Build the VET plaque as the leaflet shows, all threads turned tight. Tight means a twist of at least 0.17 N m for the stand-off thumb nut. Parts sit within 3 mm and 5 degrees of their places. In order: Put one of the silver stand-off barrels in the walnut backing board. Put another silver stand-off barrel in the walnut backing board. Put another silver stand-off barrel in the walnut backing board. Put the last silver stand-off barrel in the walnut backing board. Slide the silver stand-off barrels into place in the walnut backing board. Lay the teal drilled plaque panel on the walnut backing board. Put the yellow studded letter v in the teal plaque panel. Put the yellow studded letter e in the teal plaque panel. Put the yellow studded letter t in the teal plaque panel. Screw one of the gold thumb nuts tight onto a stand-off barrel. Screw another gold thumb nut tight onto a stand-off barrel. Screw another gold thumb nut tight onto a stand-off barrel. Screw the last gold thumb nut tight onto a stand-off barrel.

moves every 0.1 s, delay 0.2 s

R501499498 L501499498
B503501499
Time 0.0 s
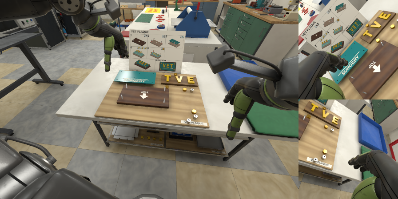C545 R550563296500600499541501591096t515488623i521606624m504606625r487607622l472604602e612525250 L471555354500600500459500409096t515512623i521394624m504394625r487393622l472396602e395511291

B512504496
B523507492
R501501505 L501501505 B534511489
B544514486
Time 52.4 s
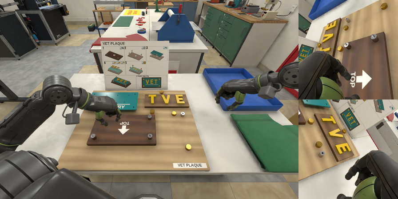C544 R579591332500600500442500582018t515524624i516570626m506543574r490540566l479539560e624559247 L465603322499600500412499452018t515476625i515430625m507457574r490460566l479461560e386589277

R518498499 L523499506500495499500e503469527
R517499499 L521500506500495499500e512497524
R517499499 L521500506501496499500e522522523
R516499499 L521499506501497499500
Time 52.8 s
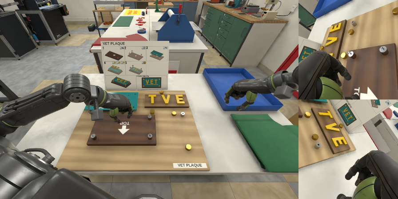C544 R587591332500600500442500582018t515524624i516570626m506543574r490540566l479539560e625558244 L476603325499600499417499445018t515476625i515430625m507457574r490460566l479461560e386574290

R515498499 L520498506500497500500
R520498498 L526499507500495500500
R530499498 L538499511500492500500
R536499499 L547499514501491500500
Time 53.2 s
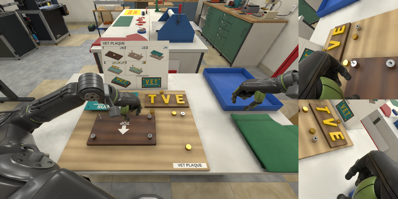C545 R594591332500600500443500582018t515524624i516570626m506543574r490540566l479539560e626558243 L485603328500600500420500440018t515476625i515430625m507457574r490460566l479461560e396583300

R536499499 L551498514501491500500
R529499498 L550498514501490500500
R521498498 L548499514501490500500
R512498499 L547499514501490500500
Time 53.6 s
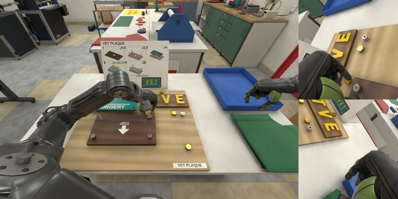C545 R608590332500600500442500582018t515524624i516570626m506543574r490540566l479539560e626559241 L504603334500600500428500431018t515476625i515430625m507457574r490460566l479461560e421594314

R504498499 L547499514500491500500
L547499515500491500500
L547500515501490499500
L541509513501492499500
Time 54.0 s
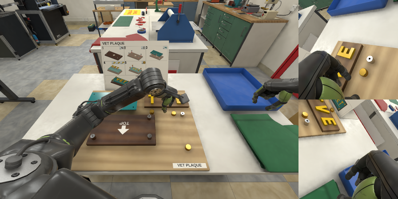C545 R615590332500600500442500582018t515524624i516570626m506543574r490540566l479539560e626558241 L525603341499600499439499421018t515476625i515430625m507457574r490460566l479461560e445595321

L530523510501495499500
R498498500 L517529506501497499500
L505527502
L499518500500500499500
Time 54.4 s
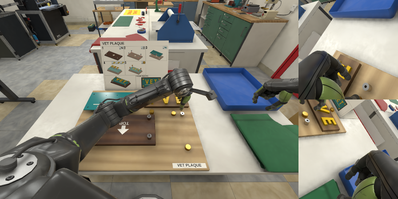C545 R615591332500600500442500582018t515524624i516570626m506543574r490540566l479539560e626558241 L543608347499600500449500414018t515476625i515430625m507457574r490460566l479461560e462594321

L497509500
hold
hold
R499499499
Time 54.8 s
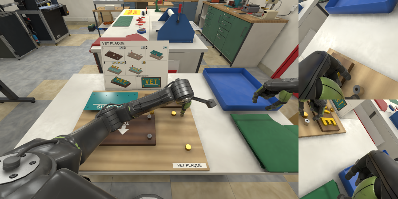C545 R615590332500600500442500582018t515524624i516570626m506543574r490540566l479539560e626558241 L545616348500600500450500414018t515476625i515430625m507457574r490460566l479461560e462598319

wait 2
R497498500 L497499500
hold
L498499500
hold
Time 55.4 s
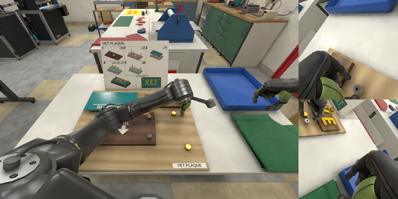C545 R615590332500600500443500582018t515524624i516570626m506543574r490540566l479539560e626558241 L544616348500600500450500414018t515476625i515430625m507457574r490460566l479461560e462598319

hold
L499500500
L499502500
L499504499
L500504499
